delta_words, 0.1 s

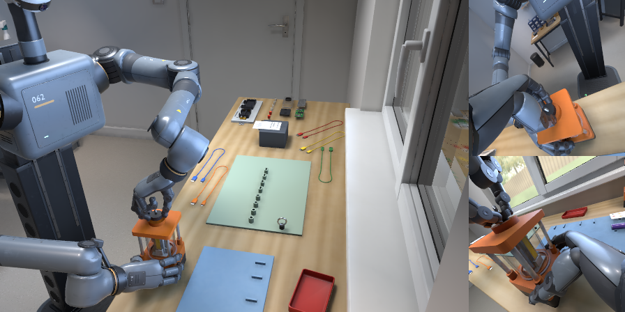R -220 738 760, 10 50 86, 99 0 -12, 92, tips 17 -10 122, 28 99 124, 6 100 125, -17 98 122. L -215 605 790, 0 100 0, 100 0 0, 23, tips 17 -26 123, 25 -65 124, 6 -65 124, -14 -43 56. Base. Camera 797, -2 49 87, 100 3 0

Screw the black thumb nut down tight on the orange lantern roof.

R left 1 down 3 tipaway 0 close 15t499523503i506483502m499491500r494496501 L right 1 near 2 cw 24 close 15t501487496i499506498m500506498r500500500 B500500500
